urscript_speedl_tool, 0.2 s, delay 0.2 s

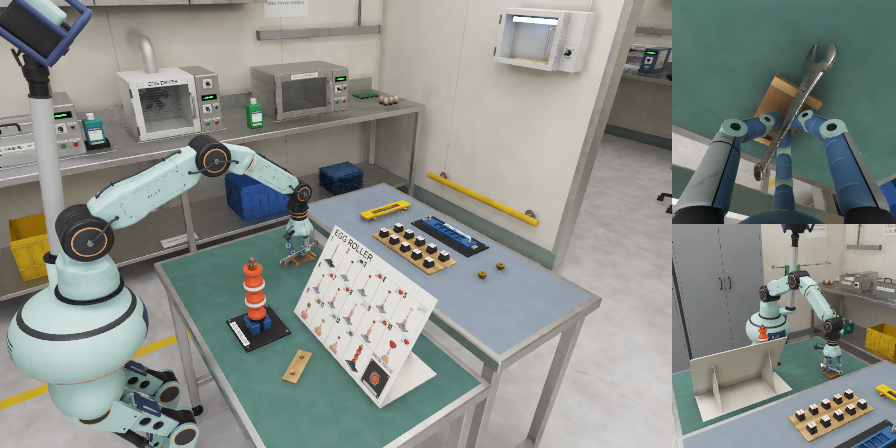R -119 878 1377, 1 100 0, -59 1 81, 7, tips 0 -11 147, 10 6 146, -10 6 146. Base. Camera 902, 1 48 88, 100 -1 0

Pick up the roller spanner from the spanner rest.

speedl(in_tool([0.000, 0.000, 0.010, 0.00, 0.00, 0.00]), a=5)
rq_move(244)
set_thumb([0.000, 0.000, 0.000])
set_index([0.000, 0.000, 0.000])
set_middle([-0.003, 0.002, 0.008])
set_base([0.000, 0.000, 0.00])
